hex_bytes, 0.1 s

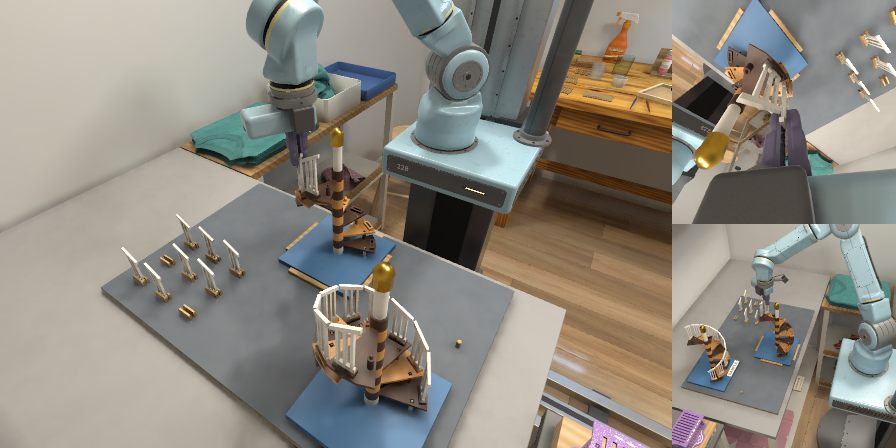R -63 303 542, 2 100 1, -91 2 -40, 3. Base. Camera 566, -1 64 77, 100 1 0

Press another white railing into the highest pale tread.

7F780881A800800800FFF800800800
